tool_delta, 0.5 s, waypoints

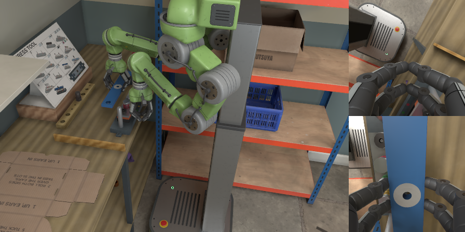R -246 825 1276, -1 100 0, -98 -1 19, 43, tips 18 -29 146, 18 30 146, -18 30 146, -18 -29 146. L -114 823 1048, 0 100 0, -97 0 -24, 0, tips 18 8 145, 18 -4 146, -18 -6 146, -18 7 146. Base. Camera 985, 2 62 79, 100 -3 0

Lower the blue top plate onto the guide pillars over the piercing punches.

R499474496500500500485t500530489i500458480m500458481r500541481 L500499500t500498499i500504498m500504498r500496499 B500500500
